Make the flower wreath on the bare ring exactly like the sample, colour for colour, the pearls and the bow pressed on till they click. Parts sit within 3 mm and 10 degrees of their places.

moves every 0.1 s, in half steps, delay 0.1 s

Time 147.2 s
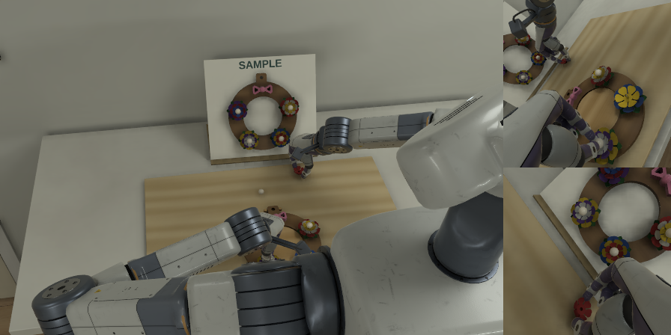C545 R538745492500600500446500584014t515525624i515565625m507544571r490541563l479539557e618661437 L516734416500600500465500406000t515462624i516447626m506456574r490460566l479461560e436685350

Li500502499
L500506500t500495498i500506498m500500499r500500499l500500499
L500512500t500495499i500504499m500500497r500500497l500500497
L500516500t500496499i500501500m500500498r500500498l500500498
L500514500t501493498i501503499
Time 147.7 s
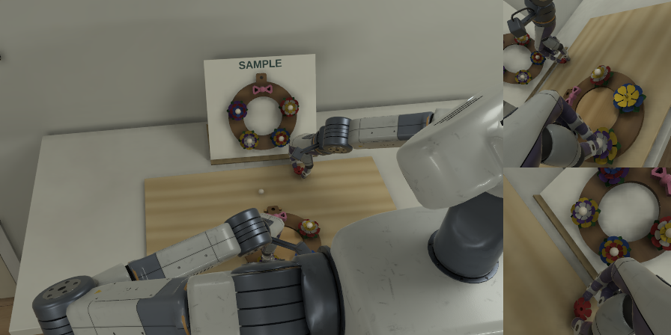C545 R538745492500600500446500584014t515525624i515565625m507544571r490541563l479539557e618661437 L516736416500600500465500406000t515461625i517450625m506456572r490460564l478461558e436686349

L499514498t501492497i501508497m500500498r500500499l501500499
L499518498t501491497i501508497m500500497r500500497l501499498
L499520498m500500497e500500500
L499522498m500500497l500499498
Lt502495499i500499500m500500499r500499499l500500499
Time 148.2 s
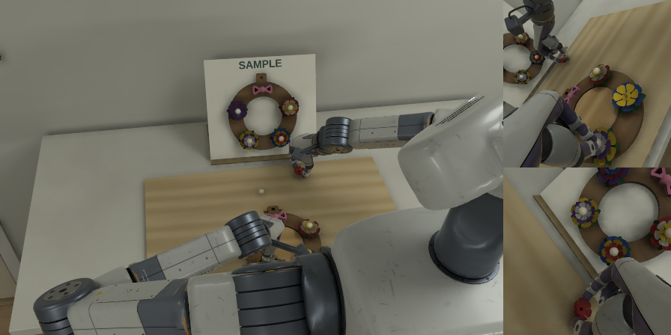C545 R538745492500600500446500584014t515525624i515565625m507544571r490541563l479539557e618661437 L516736416500600501465501406000t514461625i517453624m506456569r490460562l479460556e436685350

Lm500500502r500500501l500501501
hold
Lm500500503r500500503l500501503
hold
R498488501 L498510497t502497499i500497501m500500502
